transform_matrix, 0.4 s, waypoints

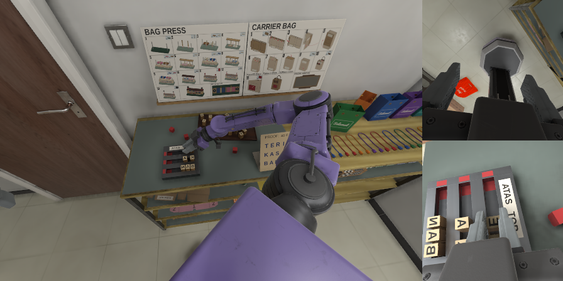R 505 -301 62, 49 59 -64, 78 -63 0, 21. L 428 176 406, 0 0 -100, 0 -100 0, 94. Head -46 51. Camera 103 -55 686, 43 -45 -78, -72 -69 0
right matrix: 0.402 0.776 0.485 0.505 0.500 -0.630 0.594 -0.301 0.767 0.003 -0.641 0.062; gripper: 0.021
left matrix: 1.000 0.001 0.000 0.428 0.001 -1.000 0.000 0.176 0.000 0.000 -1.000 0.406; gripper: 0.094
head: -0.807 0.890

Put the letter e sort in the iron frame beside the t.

right matrix: 0.401 0.782 0.478 0.505 0.499 -0.624 0.602 -0.300 0.768 -0.003 -0.640 0.061; gripper: 0.031
left matrix: 1.000 0.002 0.000 0.427 0.002 -1.000 0.000 0.176 0.000 0.000 -1.000 0.406
